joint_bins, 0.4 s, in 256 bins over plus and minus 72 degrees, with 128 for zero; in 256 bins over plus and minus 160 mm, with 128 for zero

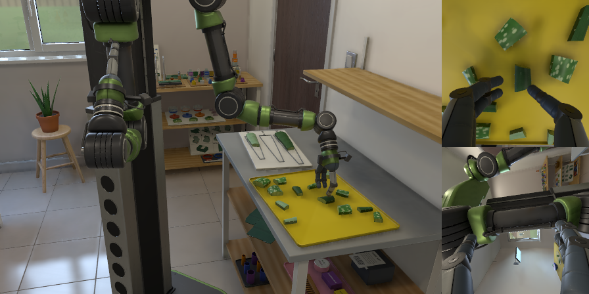R joints 54 -16 127 -2 111 1, 118 -264 1323, -57 81 14, -12 9 -99, 126, tips 0 -75 146, 12 74 147, -12 74 147. L joints 20 6 80 39 -75 104, 517 307 852, -1 0 -100, 64 -77 -1, 40, tips 0 29 145, 12 -28 146, -12 -28 146. Torso joints 762. Base. Camera 784 -940 1530, -45 80 -39, 87 49 0

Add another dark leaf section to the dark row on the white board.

128 128 128 128 128 128 255 128 128 128 128 128 128 128 128 128 127 129 126 127 131 132 81 128 128 128 128 128 128 128 128 128 128 128 128 128
